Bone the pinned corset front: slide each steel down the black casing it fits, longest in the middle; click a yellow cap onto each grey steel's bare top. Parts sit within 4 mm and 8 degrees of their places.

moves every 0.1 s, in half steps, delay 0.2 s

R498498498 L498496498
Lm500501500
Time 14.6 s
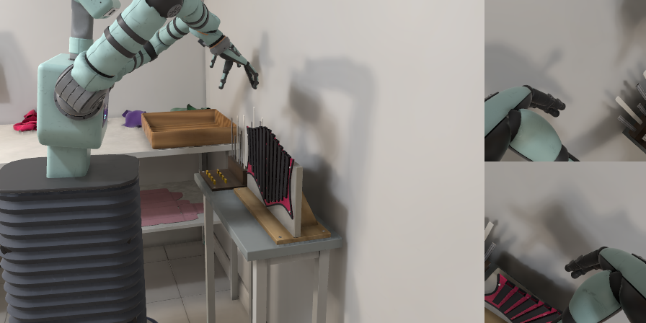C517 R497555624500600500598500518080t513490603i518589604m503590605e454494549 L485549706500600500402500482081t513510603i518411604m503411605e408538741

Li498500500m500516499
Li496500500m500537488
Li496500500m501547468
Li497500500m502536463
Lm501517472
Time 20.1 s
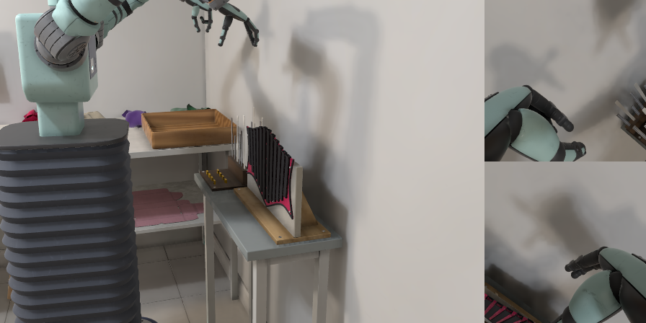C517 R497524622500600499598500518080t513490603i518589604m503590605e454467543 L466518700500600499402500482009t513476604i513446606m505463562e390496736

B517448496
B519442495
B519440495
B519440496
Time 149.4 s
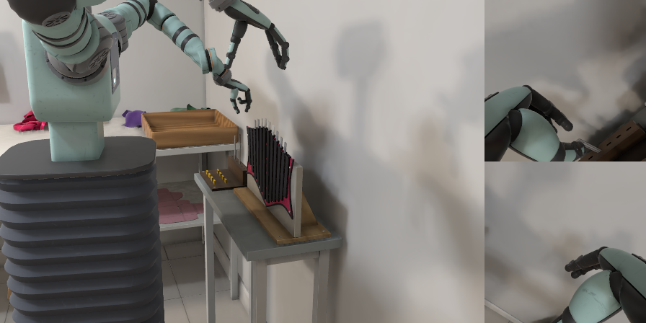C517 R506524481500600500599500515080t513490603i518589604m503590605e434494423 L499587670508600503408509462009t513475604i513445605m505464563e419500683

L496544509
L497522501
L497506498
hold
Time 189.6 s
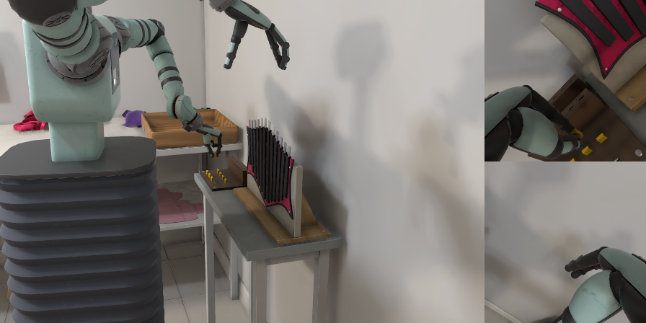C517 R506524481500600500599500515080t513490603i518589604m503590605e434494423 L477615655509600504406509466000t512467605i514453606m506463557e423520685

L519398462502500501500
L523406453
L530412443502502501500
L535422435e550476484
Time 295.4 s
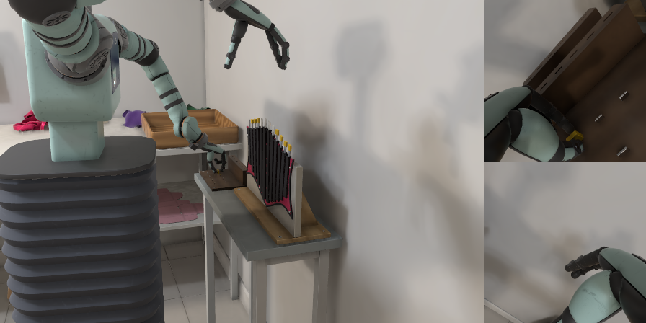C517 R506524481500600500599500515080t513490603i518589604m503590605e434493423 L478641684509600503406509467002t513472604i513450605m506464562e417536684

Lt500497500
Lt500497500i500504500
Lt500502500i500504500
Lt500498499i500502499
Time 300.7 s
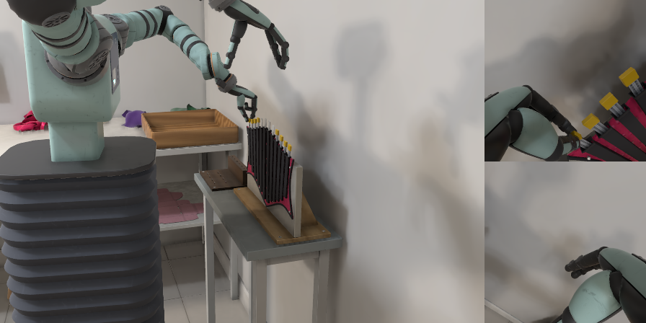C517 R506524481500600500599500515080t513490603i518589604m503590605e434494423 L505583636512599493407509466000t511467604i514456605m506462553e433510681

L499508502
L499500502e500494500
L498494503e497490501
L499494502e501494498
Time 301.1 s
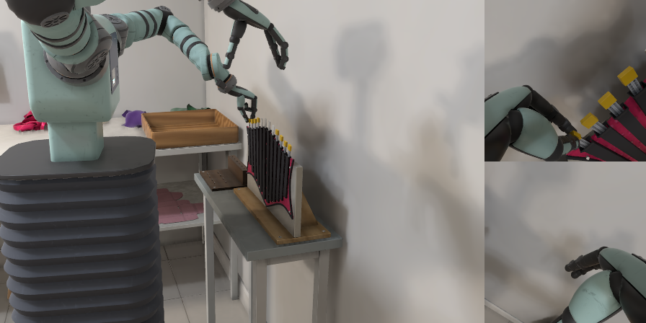C517 R506524481500600500599500515080t513490603i518589604m503590605e434494423 L505584636512599493407509466000t511467604i514456605m506462553e433509681

L499494502
hold
Lt508469482
Lt508472485i506526484
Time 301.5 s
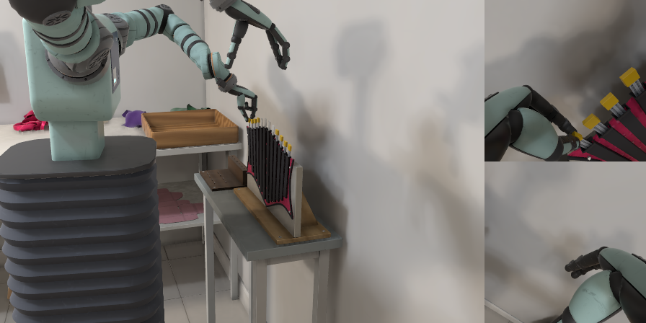C517 R506524481500600500599500515080t513490603i518589604m503590605e434493423 L505583636511599492406508466000t511467604i514456605m506462553e433508681

L499492502t507479490i504520490
L497486501t506483493i503515493
L497480501t504486495i502512495
L496476502t503489496i502511496
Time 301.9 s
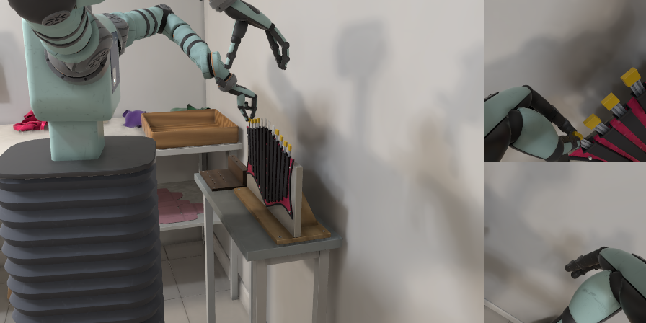C517 R506524481500600500599500515080t513490603i518589604m503590605e434493423 L505583637511599493406508466000t512467604i514456605m506462553e432508681

L496476502t502491497i501509497
L496480502t502492497i501508497
L497488501t502493498i501507497
Lt502494498
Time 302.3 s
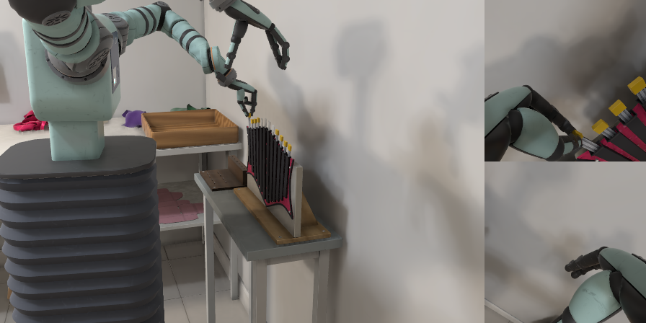C517 R506524481500600500599500515080t513490603i518589604m503590605e434493423 L505578637512599493406508466000t513468604i514455605m506462553e430505681

Li501506498
Lt501494498i501505498m500500501
hold
hold
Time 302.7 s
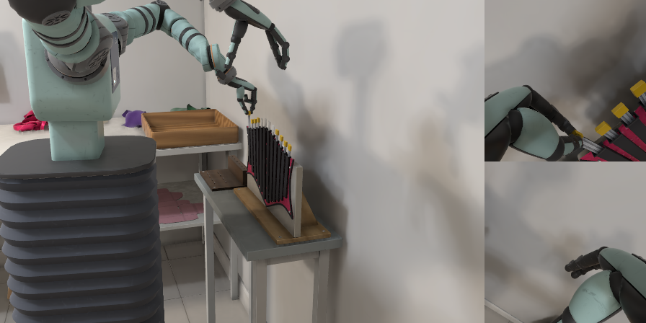C517 R506524481500600500599500515080t513490603i518589604m503590605e434493423 L505577637511599493406508466000t514469604i514455605m506462553e430505681

Lt501495498m500500501
Lt501495499
hold
Lm500500501
hold
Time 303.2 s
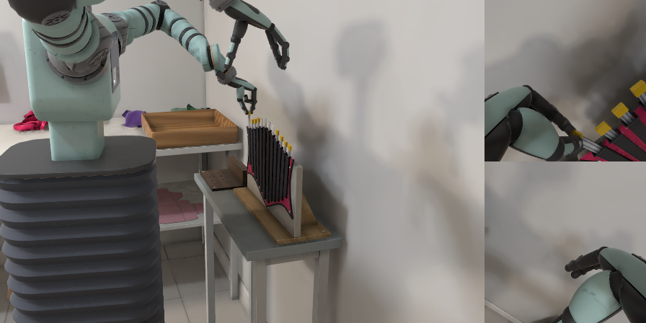C517 R506524481500600500599500515080t513490603i518589604m503590605e434493423 L505577637511599493406508466000t514469604i514455605m506462554e430505681

hold
L498504499
L498512499
L501518498
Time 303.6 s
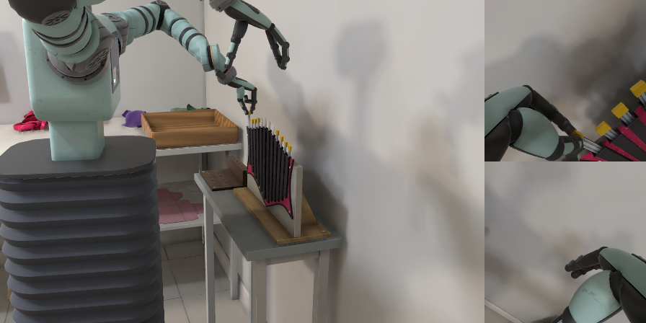C517 R506524481500600500599500515080t513490603i518589604m503590605e434493423 L505578637511599493406508466000t514469605i514455605m506462555e430506681

L502520497
L501518498
L500514500t500496499i500503499
L500508500t500499500i500501500
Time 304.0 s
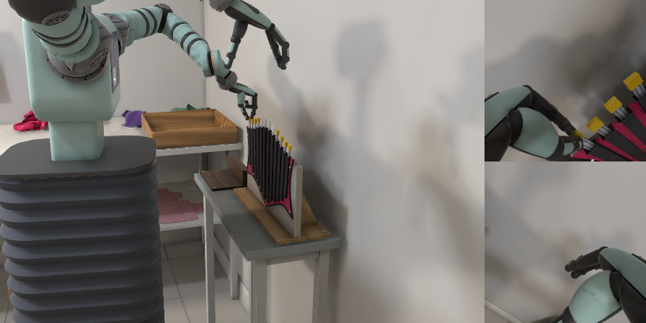C517 R506524481500600500599500515080t513490603i518589604m503590605e434493423 L506582636511599493406508466000t513469605i514455605m506462555e432508681

Lt501500500i500499500
Lt501501500i500498500
Lt501502500i500498500
Lt501502500i500497500
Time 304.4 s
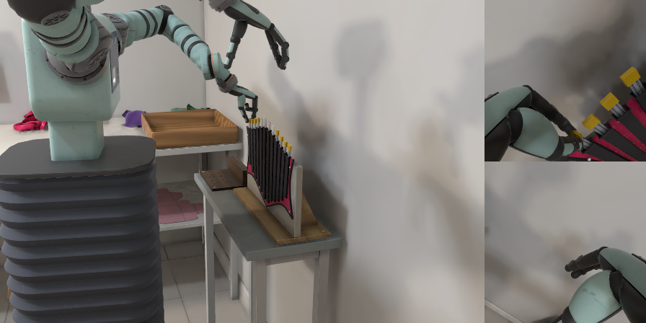C517 R506524481500600500599500515080t513490603i518589604m503590605e434493423 L506584636511599493406508466000t513470605i514454605m506462555e433509681

Lt500505499i499494500m500500501
Lt499507499i499493500m500500502
Lt499505499i499494500m500499503
Lt499502500m499501505
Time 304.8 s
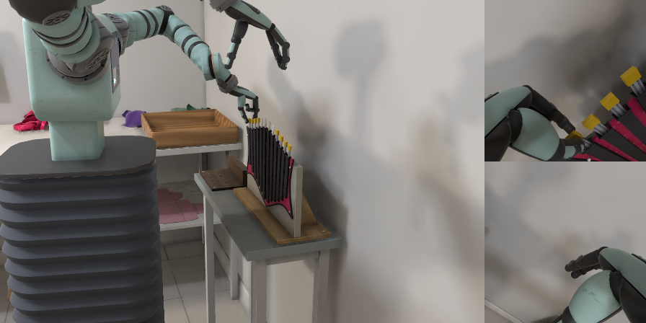C517 R506524481500600500599500515080t513490603i518589604m503590605e434493423 L506584636511599493406508466007t513475604i513449605m506462556e433509681

L497494501t500502500i500496500m499501503
L497488501t500507500i500492500m500501503
L498476503t500512500i500487500
L497456505t500516500i500483500m500500502
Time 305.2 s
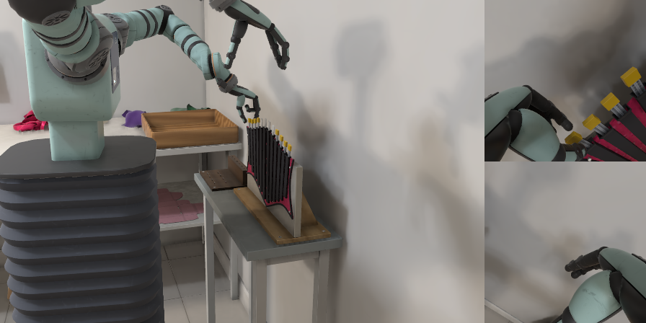C517 R506524481500600500599500515080t513490603i518589604m503590605e434493423 L506583637512599493406508466014t513479604i513443605m505463560e433509681

L494436505t500518500i500482500
L488422506504502498500t500518500i500482500
L484416506507502497500t500518499i500486499
L479416505508502498500i500490499
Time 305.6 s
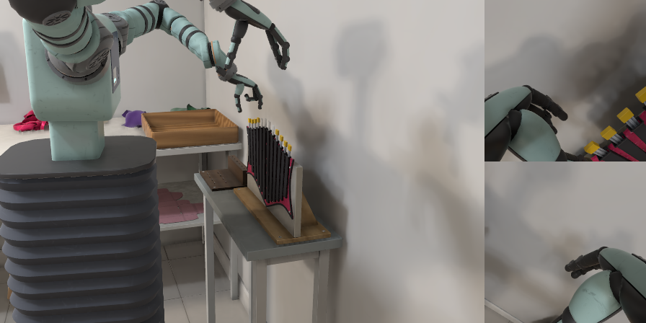C517 R506524481500600500599500515080t513490603i518589604m503590605e434493423 L505570638512599494406510466044t513499605i513421605m505463562e427502682

L478420504511504498500
L478428504511504498500
L479440502510504500500
L484458501507502500500
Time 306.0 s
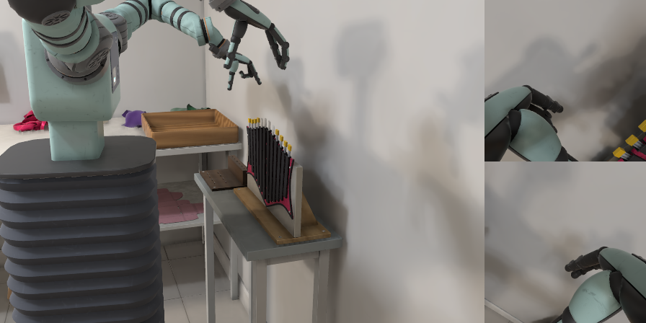C517 R506524481500600500599500515080t513490603i518589604m503590605e434493423 L501553639514599501406514469060t513510603i513413604m505463562e419496682

L492472502
L494486501503500499500
hold
hold
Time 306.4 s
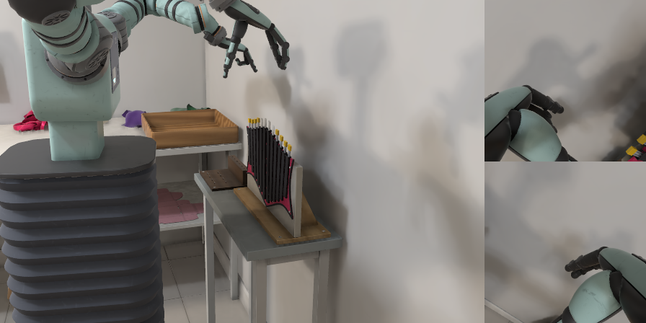C517 R506524481500600500599500515080t513490603i518589604m503590605e434493423 L499547639514599505406515471060t513511603i513413605m505463562e416494682

hold
hold
hold
hold
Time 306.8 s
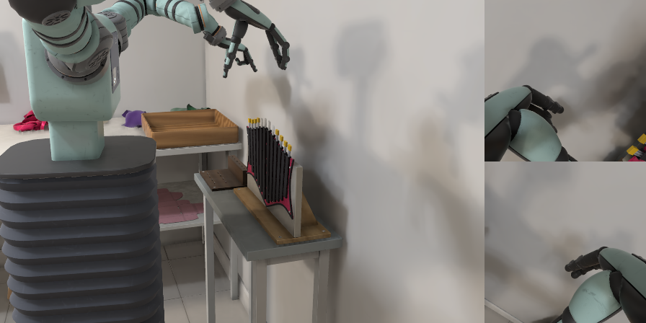C517 R506524481500600500599500515080t513490603i518589604m503590605e434493423 L499547640514599505406515471060t513511603i513413605m505463562e417494682

hold
L498496499
hold
L497496501
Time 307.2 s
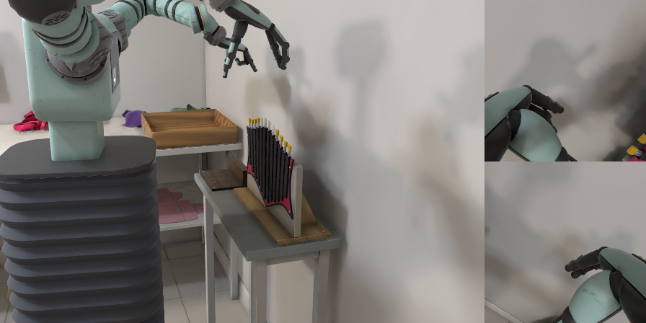C517 R506524481500600500599500515080t513490603i518589604m503590605e434493423 L499547639514599505406515471060t513511603i513413605m505463562e417494682

hold
hold
hold
hold
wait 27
done
